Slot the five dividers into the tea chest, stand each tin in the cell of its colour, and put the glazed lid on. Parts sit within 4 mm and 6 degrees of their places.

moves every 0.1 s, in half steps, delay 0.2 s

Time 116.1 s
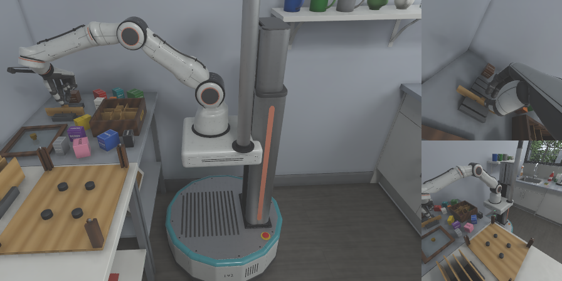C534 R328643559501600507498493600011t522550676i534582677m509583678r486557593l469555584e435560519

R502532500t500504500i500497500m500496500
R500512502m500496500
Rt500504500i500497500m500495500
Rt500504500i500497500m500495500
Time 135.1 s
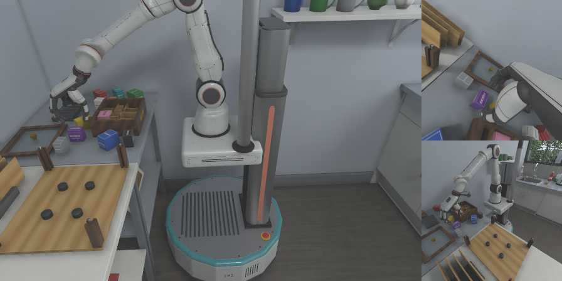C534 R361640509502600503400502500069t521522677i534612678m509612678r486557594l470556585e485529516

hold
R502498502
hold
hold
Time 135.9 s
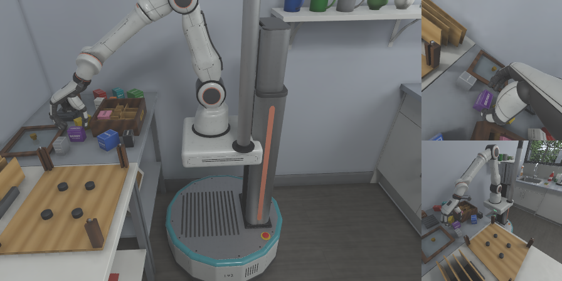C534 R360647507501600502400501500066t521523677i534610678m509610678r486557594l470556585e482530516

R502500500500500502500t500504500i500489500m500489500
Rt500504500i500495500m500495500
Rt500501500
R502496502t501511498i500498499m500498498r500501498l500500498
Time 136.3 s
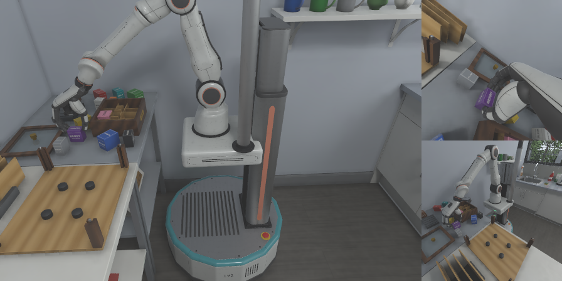C534 R360650507500600502400500501054t521527677i534603678m509603678r486557594l470556585e480530516

R502482502t502519496i499492498m500493497r500500496l500500496
R502462502t502523495i499490498m499490497r500500496l501500496
R504426503500506500500i499489498r500500496l501501496
R513402508500514500500i499488498m499489497r500500496l501501496
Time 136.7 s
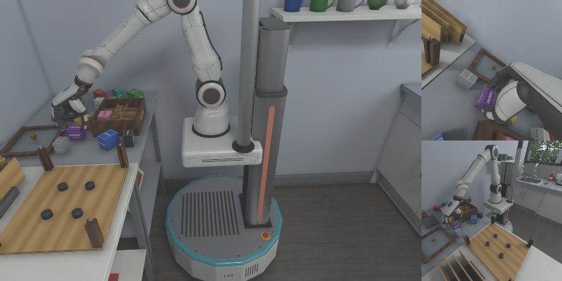C534 R360648507500600502400500501052t522530676i534604678m509604677r486557591l470556582e481530516

R526400517500528500500t501521496r500500496
R540418527500544498500r500501496l500501497
R549446536502558498500r500501496l500501497
R556474541502566498500
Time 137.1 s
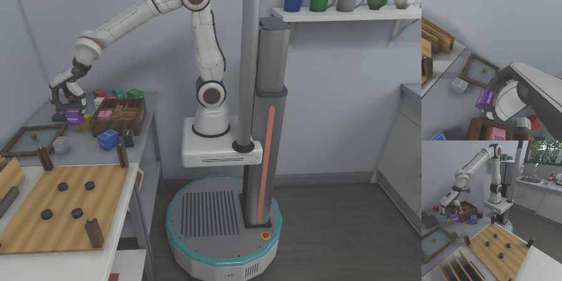C534 R364629510500600501401500517052t522530676i533603678m509603677r486557586l470557577e492528517

R558494545504570498500r499501497l500501497
R562500547504574498500
R565508548504578498500r499502498l500501498
R567518550504578498500
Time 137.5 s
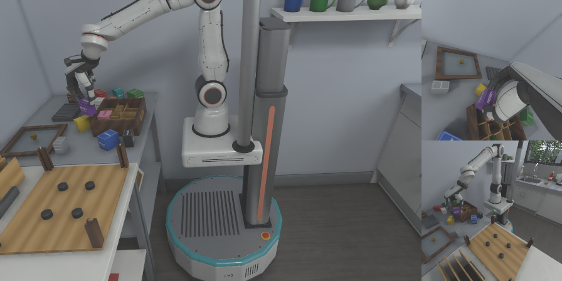C534 R376623519500600501422500562052t521530676i533603678m509603677r486558582l469558574e502527517

R565526548501578496500
R562530547501576496500r500502498
R551526540501562494500
R536518528501542494500
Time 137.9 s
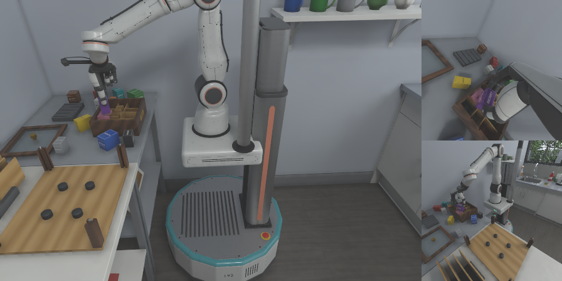C534 R390627529500600500469500595052t521530676i533603678m508603677r486559581l469559573e501527517

R520508516501524496500
R509504507502510498500
hold
R502500500502500498500
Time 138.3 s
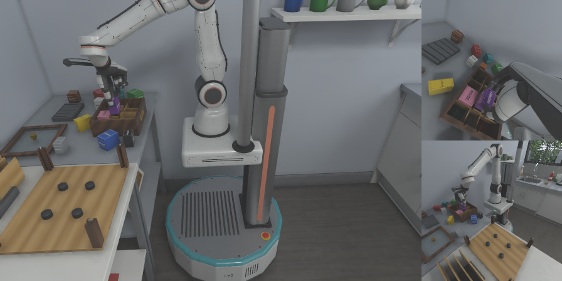C534 R397631534502600500497500600052t521530676i533603678m508603677r486561579l469559572e497527516

hold
hold
R502500502498500502500
R502502500495500507500
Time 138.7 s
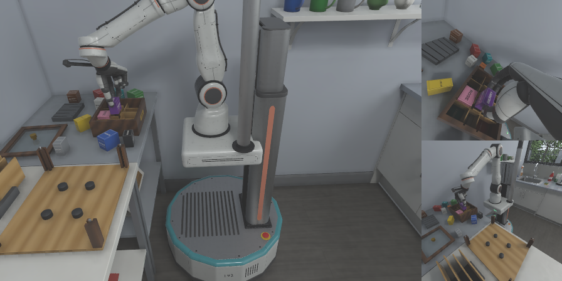C534 R397631534503600501497499600052t521530676i533603678m508603677r486561579l469559572e496527516

R502508500495500507500
R502516500
R500528500
R500536502
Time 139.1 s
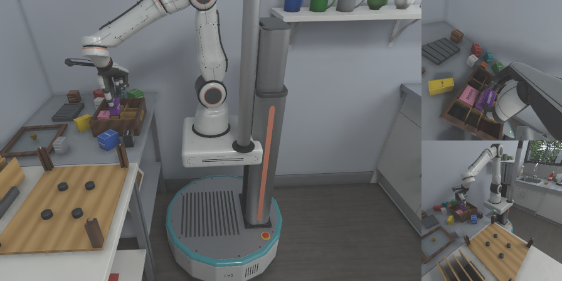C534 R397632534500600498497502600052t521530676i533603678m508603677r486561579l469559572e498527516

R502536502
R502532500t500521496i499489498m500490498
R502522500t500510498i500495499m500495499
R500512500t501500500i500501500m499500500
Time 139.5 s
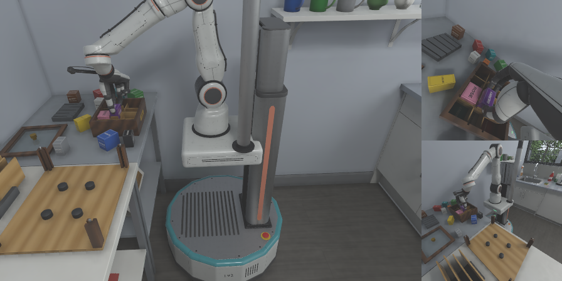C534 R397640534500600498497502600052t521530676i533603678m509603677r486561579l469559572e495527516

R500504502t501499500m500501500
Rt500499500i500502500m500502500
Rt500499500i500502500m500503500
Rt500497500i500503500m500504500
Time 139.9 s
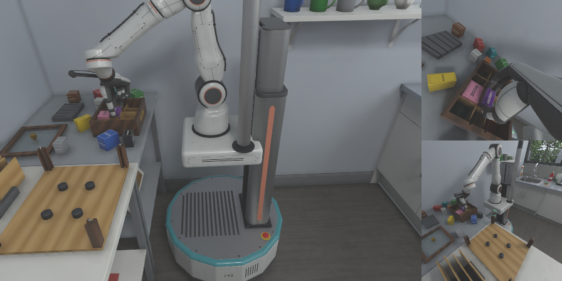C534 R397643534500600498497502600055t521528677i534604678m508604678r486561579l469559572e493528516

Rm500502500r500499502l500499502
Rr500496504
Rr500497508l501497507
R502496504r500499506l501498505
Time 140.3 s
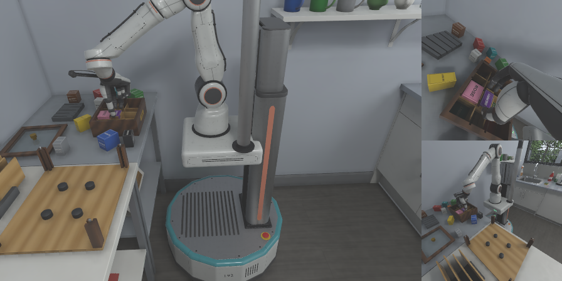C534 R397643534499600498497502600061t521525677i534607678m508608678r486560581l469559573e493528516

R504488514500504500500r500500504l502497505
R504480532500510500500t500496500i500504500m501504500r500500503l501498504
R506474560500518500500r500500503
R509474586500526500500m500503500r500500503l500500503
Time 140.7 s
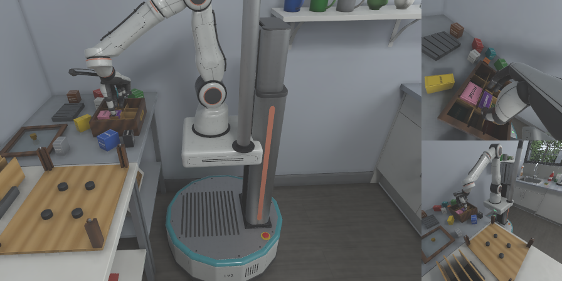C534 R397642535500600498498502600061t521525677i534608678m508608678r486558587l470556579e494528516

R512482607502532500500r500500503
R511494622502536498500r500500503l500501502
R512500627502538498500
R514502627504540498500
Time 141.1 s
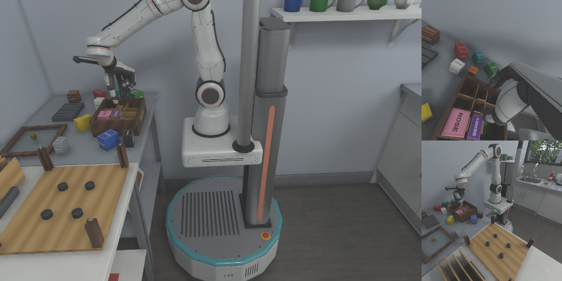C534 R399637556499600498519502598069t521521676i534611678m509611678r486557592l470555583e493528518

R514504625504540498500
R511512622504538498500
R510526608504532498500
R509534588504526499500
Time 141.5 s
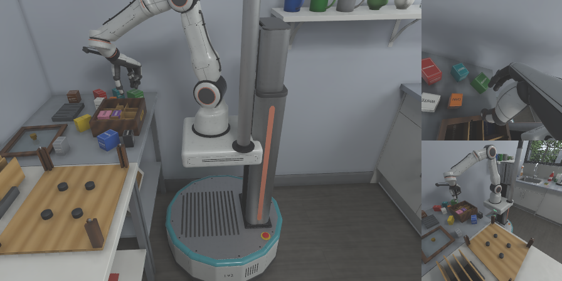C534 R401637580500600497544502590069t521521676i534611678m509611678r486557593l470555584e483530523

R507530558504518499500
R504520534504510499500
R502510514
hold
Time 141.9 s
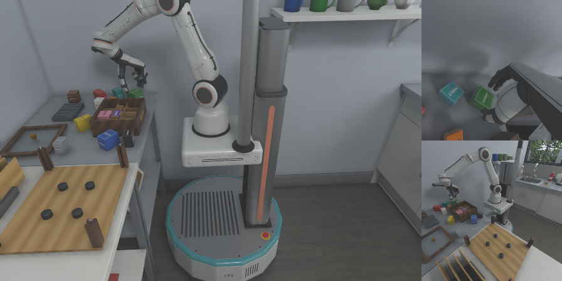C534 R403644600501600498562501579069t521521676i534611678m509611678r486557593l470555584e472534532

R500498498502500500500
hold
hold
R502518498t500501500
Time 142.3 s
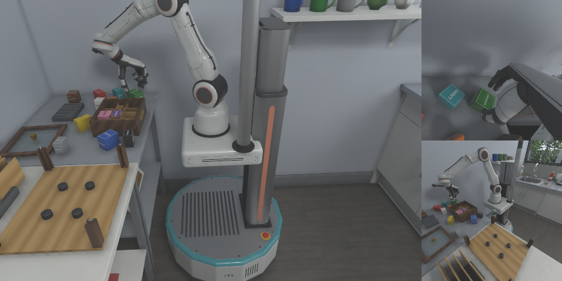C534 R403645601501600499562500578069t521521676i534611678m509611678r486557593l470555584e471535533

R504532498t500506500i500498500m500498500r500500499l501500499
R504528498t500502500r500500501l501500500
R502510500t500507500i500493500m500493500
R502502500t500510500i500489500m500489500r500500501l500500501
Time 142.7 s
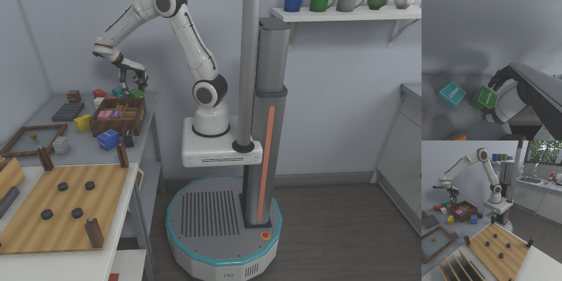C534 R403649601501600499562500578067t521523677i534611678m509611678r486557593l470555584e469536533

Rt500508499i500497500m500497499r500500498l500501499
Rt501515497i499495499m500495498r500500496l500500497
R502496498t502522495i499493498m500493497r500500496l501501496
R501482496t501519496i499491498m500491497r500500496l501501496
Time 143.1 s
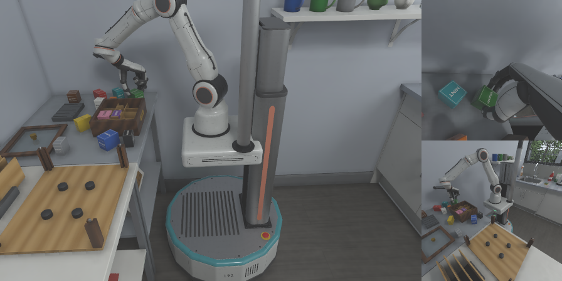C534 R404650601501600499562500578054t521529677i534604678m509604678r486557594l470555584e469536534

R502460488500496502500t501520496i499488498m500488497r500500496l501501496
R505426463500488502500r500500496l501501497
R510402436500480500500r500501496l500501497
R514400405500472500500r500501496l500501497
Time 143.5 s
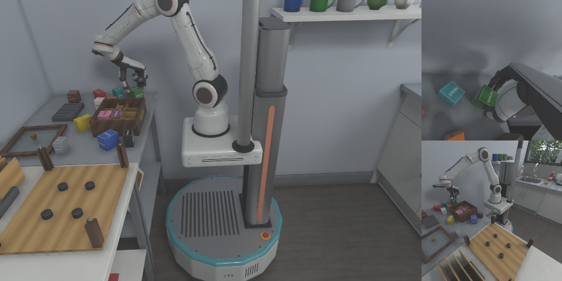C534 R404644598500600499560500580052t521532676i534604678m509604677r486557587l470557578e471535532

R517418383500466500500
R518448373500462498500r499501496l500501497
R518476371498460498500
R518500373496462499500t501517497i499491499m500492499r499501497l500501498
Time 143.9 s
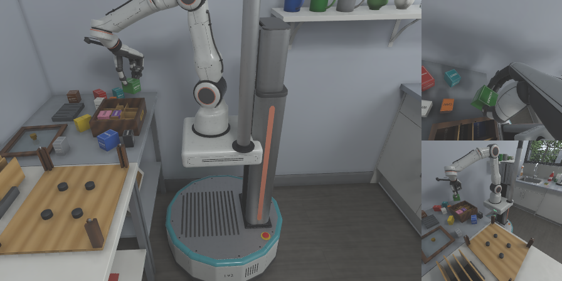C534 R406625577500600501541499591051t521531676i534604678m509604677r486558583l470558575e490528521

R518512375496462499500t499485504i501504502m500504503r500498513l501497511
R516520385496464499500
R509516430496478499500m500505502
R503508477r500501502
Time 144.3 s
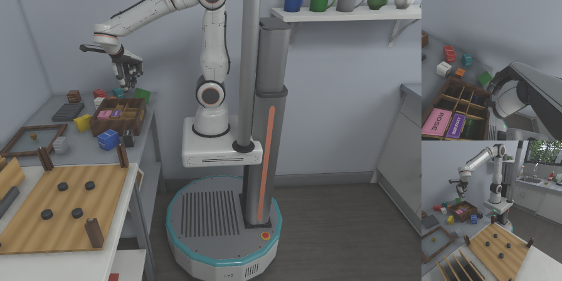C534 R410625550501600501513499599030t522544675i533595677m509596677r486557588l470556579e507527517

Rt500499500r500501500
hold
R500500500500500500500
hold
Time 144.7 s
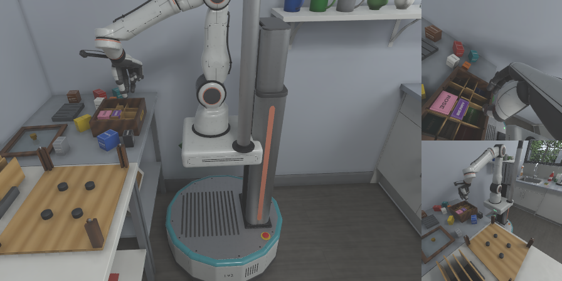C534 R411627544501600500507500600043t521534677i534598678m509598678r486557594l470556584e510527518

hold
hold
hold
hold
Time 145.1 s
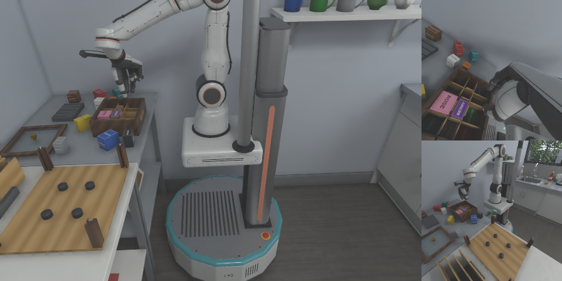C534 R411627544501600500507500600043t521534677i534598678m509598678r486557594l470556584e510527518

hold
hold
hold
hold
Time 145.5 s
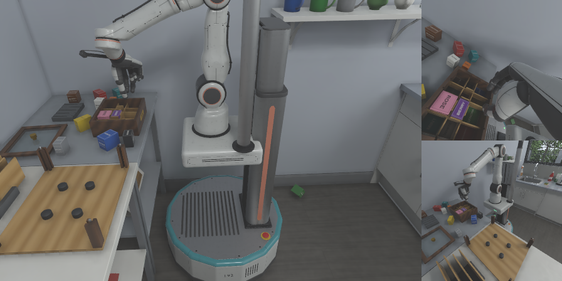C534 R411627544501600500507500600043t521534677i534598678m509598678r486557594l470556584e510527518

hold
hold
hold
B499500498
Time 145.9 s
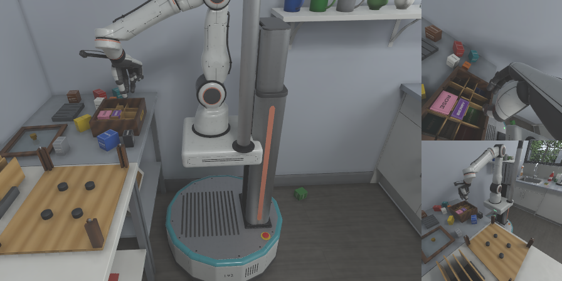C534 R411627544501600500507500600043t521534677i534598678m509598678r486557594l470556584e510527518

B496502491
R502498502 B492505481
B487508470
B483510460
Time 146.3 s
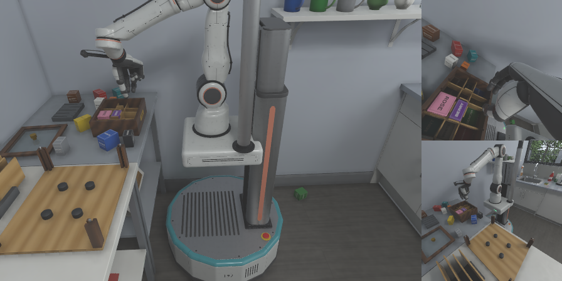C534 R412627545501600500509500600043t521534677i534598678m509598678r486557594l470556584e510527518

B480512451
B476514443
B473516436
B471518430
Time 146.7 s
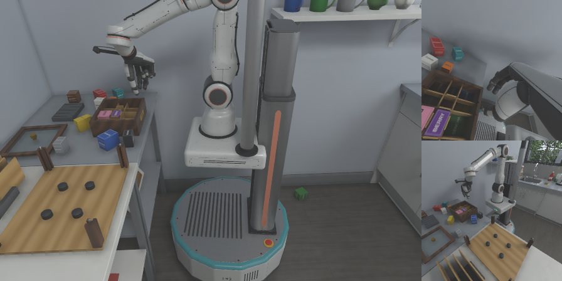C534 R424627554501600500522500598043t521534677i534598678m509598678r486557594l470556584e517527515

B470519426
B468520422
B468521421
B468520422
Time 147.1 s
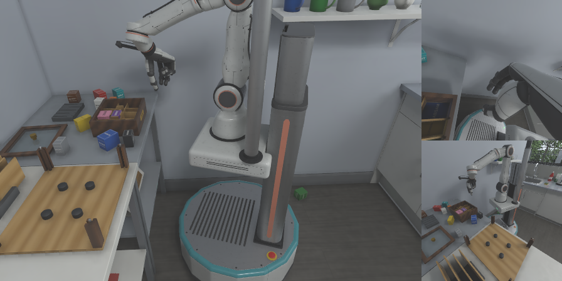C534 R447627566501600500542500591043t521534677i534598678m509598678r486557594l470556584e529527507

B469520423
B470519425
B471518430
B474516437
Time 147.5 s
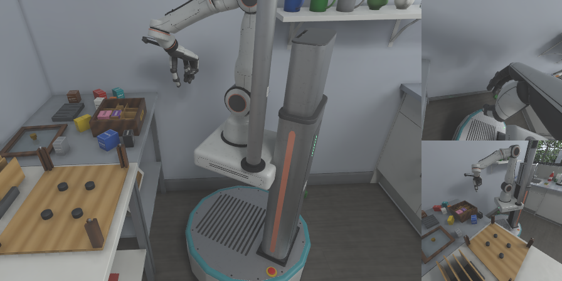C534 R471627572501600499560500580043t521534677i534598678m509599678r486557594l470556584e540527496

R500500500 B477514444
B480512451
B484509461
B488507471
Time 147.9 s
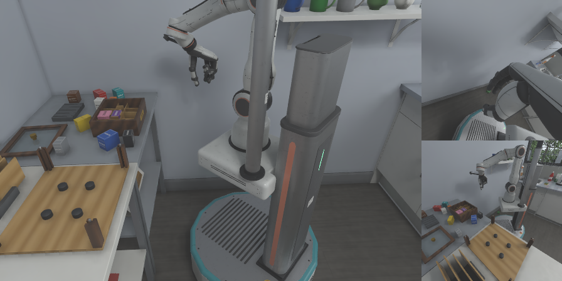C534 R496627573501600499576500565043t521534677i534598678m509599678r486557594l470556584e547527485

B492504482
B496502492
hold
hold
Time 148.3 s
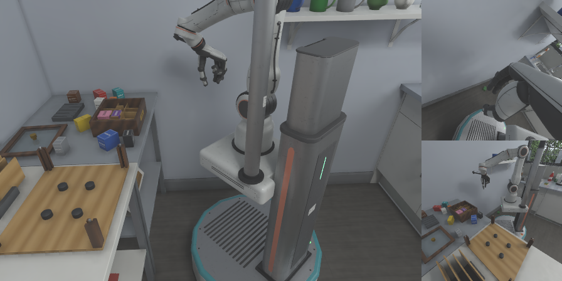C534 R505627572501600499581500559043t521534677i534598678m509599678r486557594l470556584e550527480

hold
hold
R496508499496498499500t500498500i500503500m500502500
R492520497490494497500t500492500i500508500m500508500
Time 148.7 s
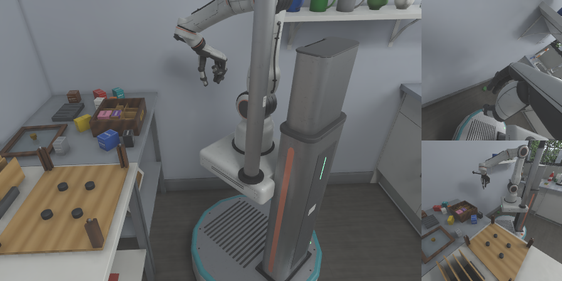C534 R506627572501600499581500559043t521534677i534598678m509599678r486557594l470556584e550527479

R489538495481490496500t500487500i500513500m500513500
R487556496473488495500t500483500i500516500m500516500
R487582494465484494500t500486500i500513500m500513500
R486602488457480495500m500508500
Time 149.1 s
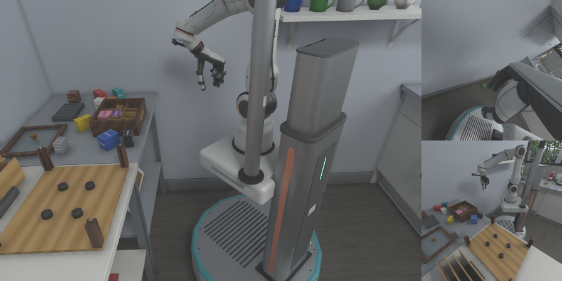C534 R504633570504599489578504563063t521525677i534609678m509609678r486557594l470556584e546527483

R490616483449480498500
R493624479446480503500
R499626478447482509500
R505626475447484513500
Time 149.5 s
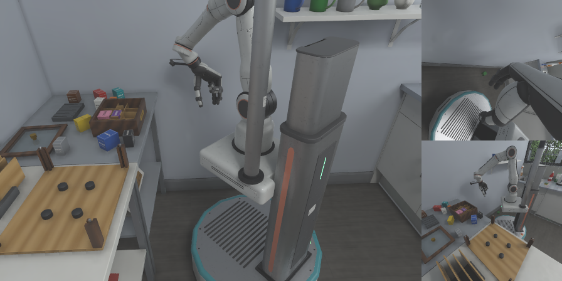C534 R501656566511589456569525568084t521514677i534619678m509619678r486557594l470556584e532529499

R508624471450488516500
R512622468452492522500
R516620468455496528500
R518618467460500533500
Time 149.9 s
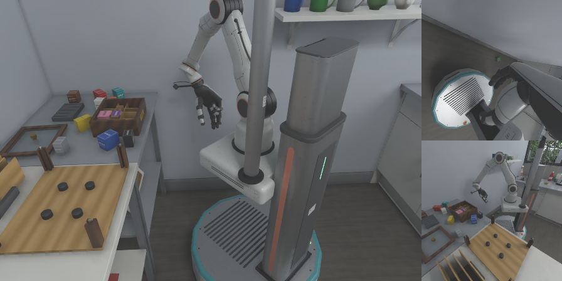C534 R502682558511565425557558558085t521513677i534619678m509620678r486557594l470556584e519541523

R518616467464504537500
R518616469469510540500
R521614471473516544500
R521612477484520546500
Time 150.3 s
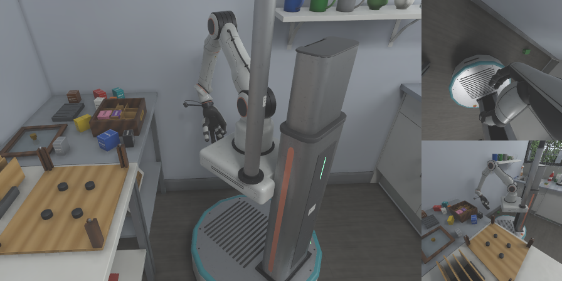C534 R505704551501541409542583538085t521513677i534619678m509620678r486557594l470556584e517560546

R520610483492526547500
R521610493498532549500
R525610507508540549500
R531610522520546548500
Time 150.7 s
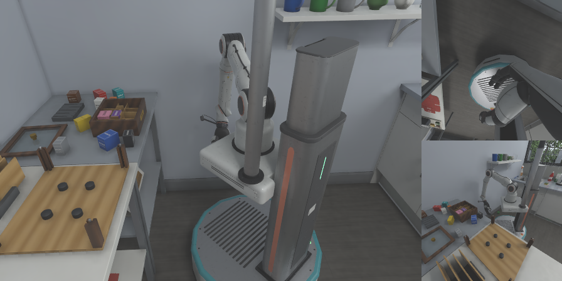C534 R507728545478520404513598518085t521513677i534619678m509620678r486557594l470556584e529585565

R543608541531552540500
R556600559538556531500
R570586574543556521500
R581574581544554511500
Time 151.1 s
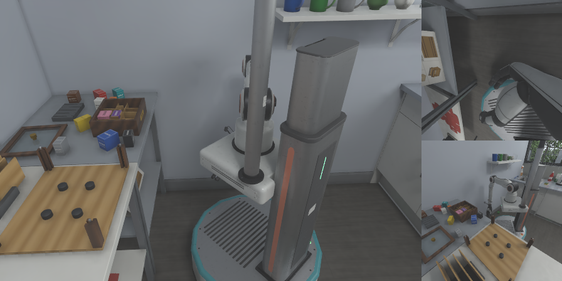C534 R513755552440515421482593532085t521513677i534619678m509620678r486557594l470556584e555611572

R591558581540550501500
R597546579538546495500
R604536576535544490500
R612530571530542486500
